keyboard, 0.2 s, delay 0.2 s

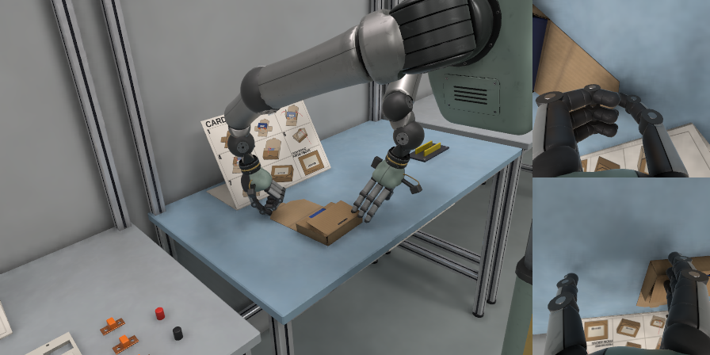R 261 612 1065, -30 94 18, -68 -8 -73, 126, tips 0 -75 145, 23 74 147, 0 74 146, -23 74 147. L -51 633 1111, 24 97 2, -95 23 19, 0, tips 0 -1 144, 23 -11 108, 0 -12 109, -23 -11 109. Base. Camera 649, -4 42 90, 100 9 0

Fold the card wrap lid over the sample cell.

L> d1 r5
